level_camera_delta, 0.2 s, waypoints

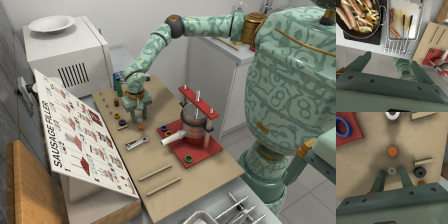R -130 654 685, 0 100 0, -87 0 -49, 38. L 226 318 138, 0 100 0, -48 0 87, 110. Base. Camera 730, -1 67 74, 100 1 0

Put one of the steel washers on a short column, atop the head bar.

R500503500500500500500 L500500500 B500500500
